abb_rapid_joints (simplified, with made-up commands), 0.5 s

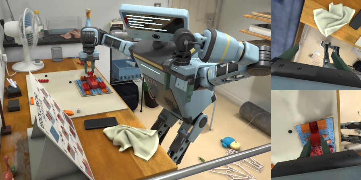R joints 136 69 -87 126 -73 102 -21, 386 -313 86, 0 0 -100, -98 18 0, 30. L joints 37 121 22 116 131 -100 34, 333 384 227, 0 0 -100, 0 -100 0, 110. Torso joints 378. Base. Camera 973 1022 645, -52 -74 -42, -83 55 5
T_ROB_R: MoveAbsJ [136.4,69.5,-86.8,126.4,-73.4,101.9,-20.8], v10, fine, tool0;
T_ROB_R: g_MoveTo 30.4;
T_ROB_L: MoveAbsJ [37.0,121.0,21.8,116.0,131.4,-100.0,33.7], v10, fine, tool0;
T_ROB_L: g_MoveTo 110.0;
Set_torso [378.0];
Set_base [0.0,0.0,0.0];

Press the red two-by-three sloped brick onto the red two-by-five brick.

T_ROB_R: MoveAbsJ [134.2,70.2,-87.7,127.6,-75.8,100.0,-20.4], v40, fine, tool0;
T_ROB_R: g_MoveTo 0.0;
Set_base [0.0,0.1,0.0];
